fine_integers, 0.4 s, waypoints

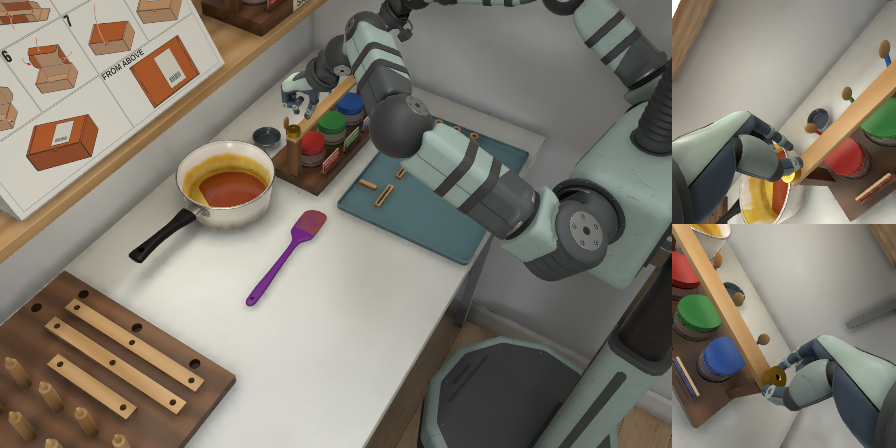R 688 -74 151, -1 0 -100, 90 44 -1, 13, tips 14 21 104, 13 55 105, 6 38 53, -8 36 47. L 644 178 172, 0 0 -100, -98 -18 0, 5, tips 13 -27 105, 13 -52 106, 5 -37 62, -8 -34 56. Base. Camera -48 888 971, 42 -50 -76, -74 -67 3
68786,-7416,15075,-16634,-26513,66,1292,1371,2083,10417,1329,5482,10460,552,3787,5288,-839,3576,4725,64434,17816,17250,-24116,20054,-4,506,1268,-2668,10463,1290,-5166,10578,478,-3703,6199,-835,-3384,5601,0,0,0

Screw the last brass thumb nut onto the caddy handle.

68850,-7392,14900,-16652,-26518,59,0,1473,3230,10140,1397,4643,10281,553,3791,5282,-838,3584,4728,64452,17855,17229,-24121,20057,-7,473,1276,-2693,10506,1281,-5159,10577,473,-3706,6212,-836,-3461,5554,2,-5,-3
